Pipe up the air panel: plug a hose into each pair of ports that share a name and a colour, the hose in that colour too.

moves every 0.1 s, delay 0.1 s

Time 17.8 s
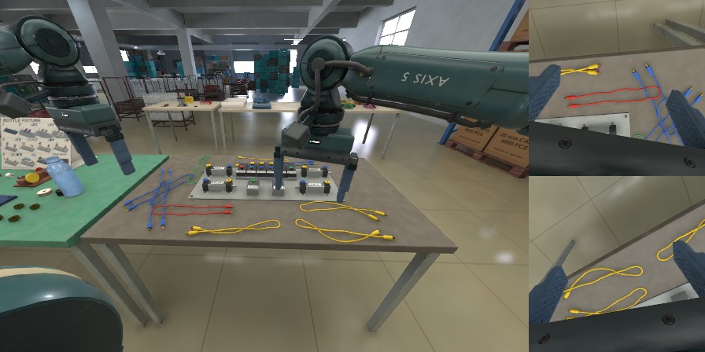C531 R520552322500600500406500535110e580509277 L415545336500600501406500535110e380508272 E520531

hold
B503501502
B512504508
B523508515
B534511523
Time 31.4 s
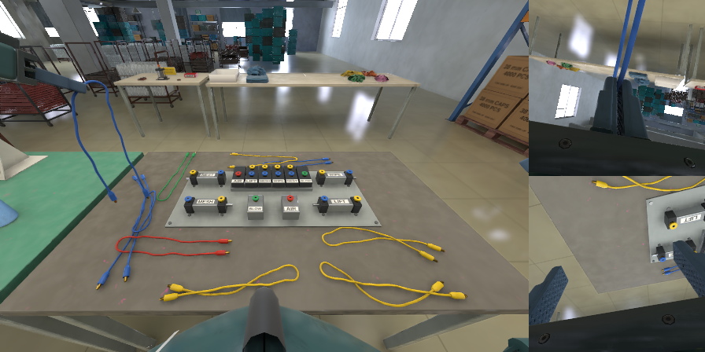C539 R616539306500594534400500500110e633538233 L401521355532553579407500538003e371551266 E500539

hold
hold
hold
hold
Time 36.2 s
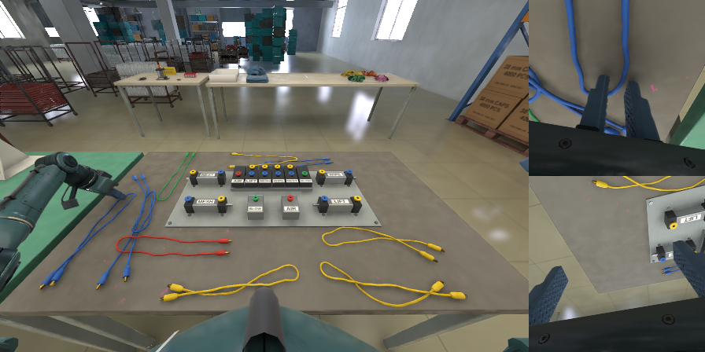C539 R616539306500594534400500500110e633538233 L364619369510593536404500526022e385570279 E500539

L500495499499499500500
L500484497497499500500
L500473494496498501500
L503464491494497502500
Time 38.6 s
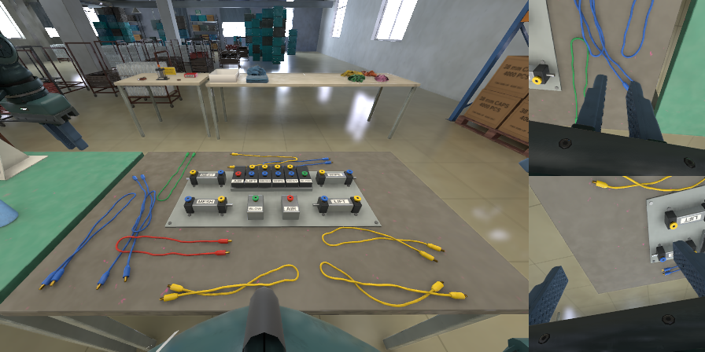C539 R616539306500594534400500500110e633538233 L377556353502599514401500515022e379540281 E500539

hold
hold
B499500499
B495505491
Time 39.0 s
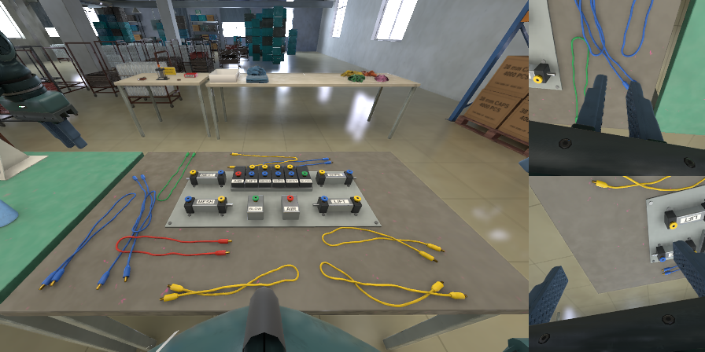C539 R616540306500594534400500500110e633538233 L377556353502599514401500515022e379540281 E500539

B488513478
B483520467
B482521466
B486515475
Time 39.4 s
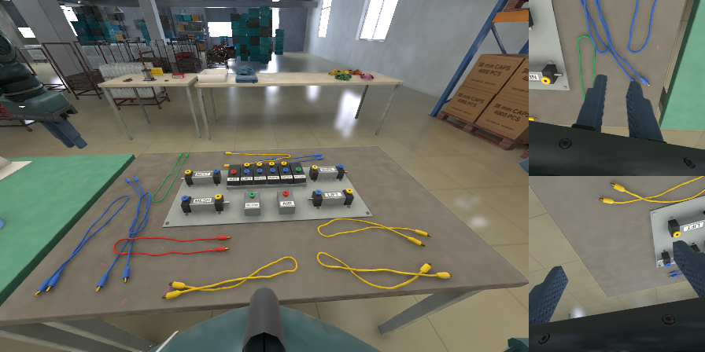C539 R616539306500594535400500500110e633538234 L377556353502599514401500515022e379540282 E500539

B494507488
B500501493
B501500488
B499501478
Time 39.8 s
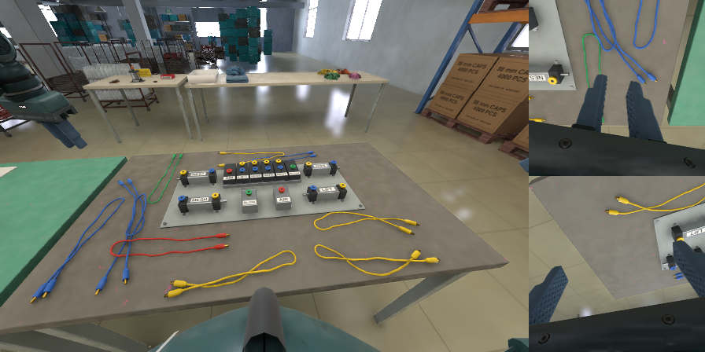C539 R616540306500594534400500500110e633538233 L377556353502599514401500515022e379540281 E500539

B498502468
B498503459
B497504451
B497504444
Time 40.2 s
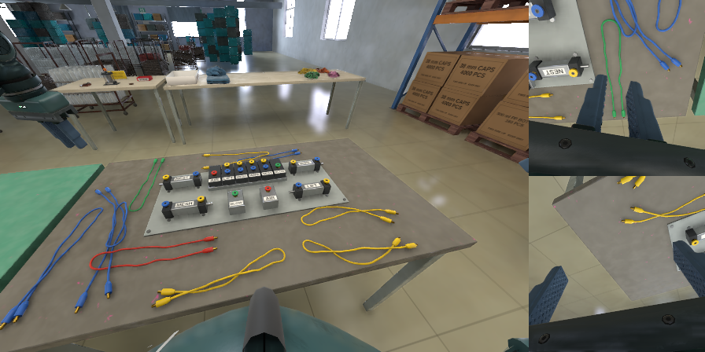C539 R616540306500594534400500500110e633538233 L377556353502599514401500515022e379540281 E500539

B497505438
B496506432
B496506429
B496506425
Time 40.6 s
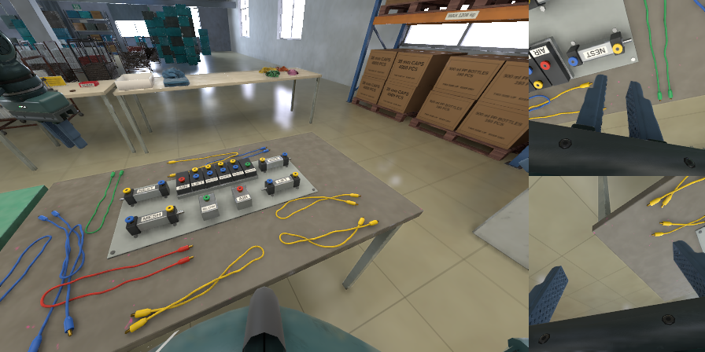C539 R616539306500594535400500500110e633538233 L377556353502599514401500515022e379540281 E500539

B496506420
B496506420
B496506420
B496506419
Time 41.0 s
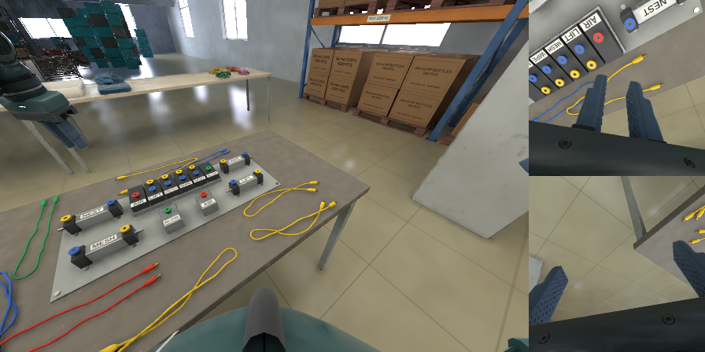C539 R616539306500594535400500500110e633538233 L377556353502599514401500515022e379540281 E500539

B496506421
B496506423
B496506427
B497505431
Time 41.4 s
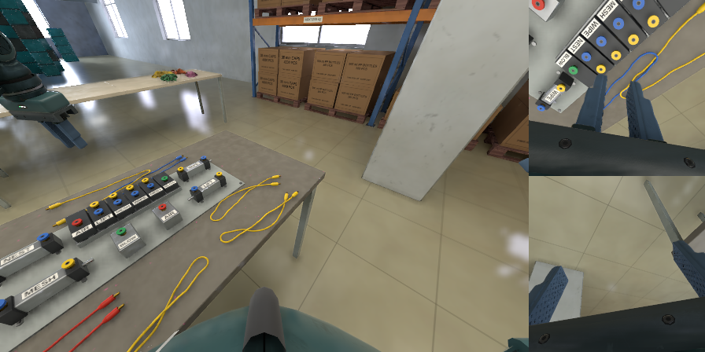C539 R616539306500594535400500500110e633538233 L377556353502599514401500515022e379540281 E500539

B497505437
B497505443
B497504451
B498503458
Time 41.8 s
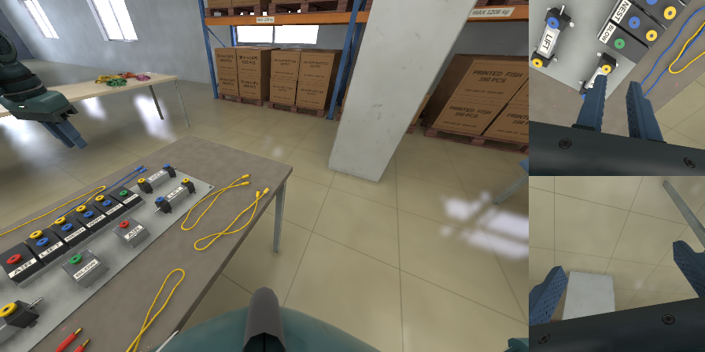C539 R616539306500594535400500500110e633538233 L377556353502599514401500515022e379540282 E500539

B498502467
B499502475
B499501484
B499501492
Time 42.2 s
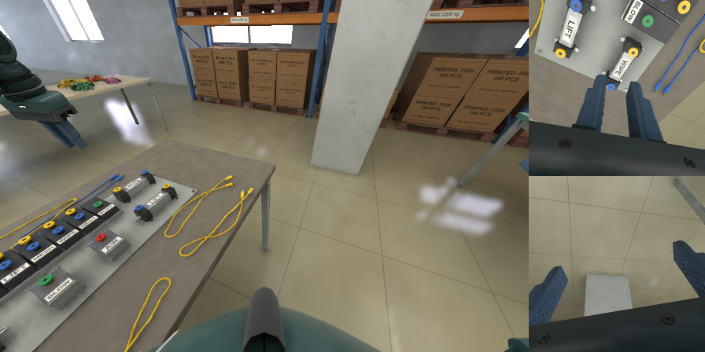C539 R616539306500594535400500500110e633538233 L377556353502599514401500515022e379540281 E500539

B497505491
B494512481
B490519469
B489521465
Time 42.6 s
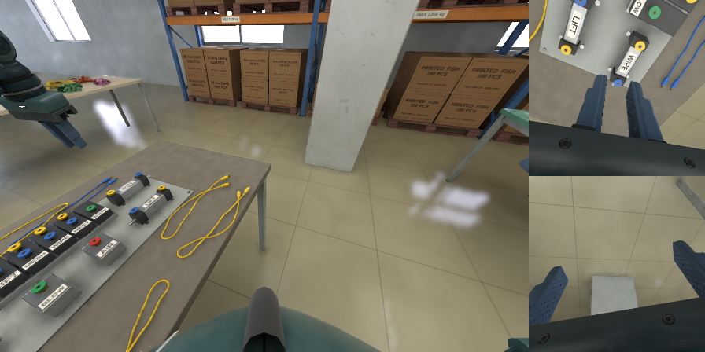C539 R616540306500594534400500500110e633538233 L377556353502599514401500515022e379540281 E500539

B491517473
B495509486
hold
hold
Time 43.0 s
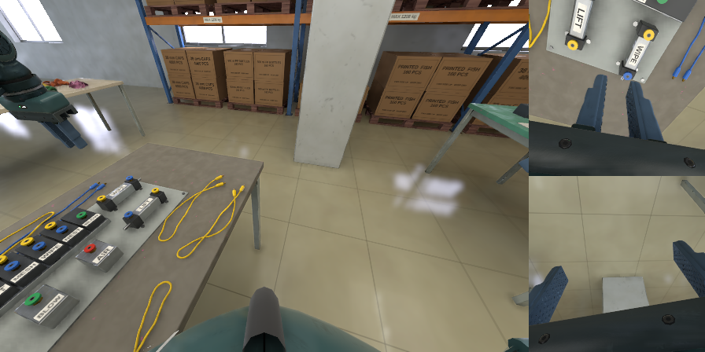C539 R616539306500594535400500500110e633538233 L377556353502599514401500515022e379540281 E500539

hold
hold
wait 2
R500502500 L500502500
R500508500e500508500 L500508500e500508500
